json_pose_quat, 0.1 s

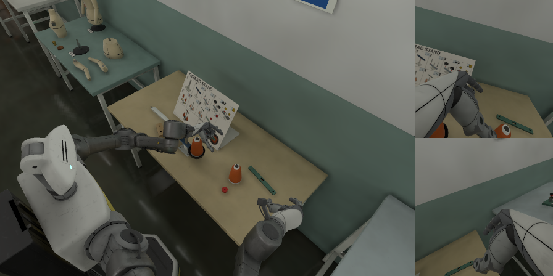R 563 -430 391, 51 57 -65, 75 -66 0, 38, tips 12 13 134, 16 88 136, 7 47 80, -11 43 71. L 668 -12 250, 31 -68 -66, -91 -41 -1, 62, tips 10 2 134, 16 -104 135, 7 -47 80, -11 -43 71. Base. Camera 116 -553 1192, 43 47 -77, 74 -68 0
{"right": {"position": [0.563, -0.430, 0.391], "rotation": [0.175, -0.828, -0.371, -0.383], "gripper": 0.038, "thumb": [0.012, 0.013, 0.134], "index": [0.016, 0.088, 0.136], "middle": [0.007, 0.047, 0.080], "ring": [-0.011, 0.043, 0.071]}, "left": {"position": [0.668, -0.012, 0.250], "rotation": [0.218, 0.766, -0.496, 0.347], "gripper": 0.062, "thumb": [0.010, 0.002, 0.134], "index": [0.016, -0.104, 0.135], "middle": [0.007, -0.047, 0.080], "ring": [-0.011, -0.043, 0.071]}, "base": [0.000, 0.000, 0.000]}

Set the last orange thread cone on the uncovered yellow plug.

{"right": {"rotation": [0.174, -0.827, -0.371, -0.384], "thumb": [0.012, 0.014, 0.134], "ring": [-0.011, 0.044, 0.070]}, "left": {"position": [0.682, -0.058, 0.218], "rotation": [0.227, 0.757, -0.503, 0.351], "gripper": 0.061, "middle": [0.007, -0.047, 0.079]}}
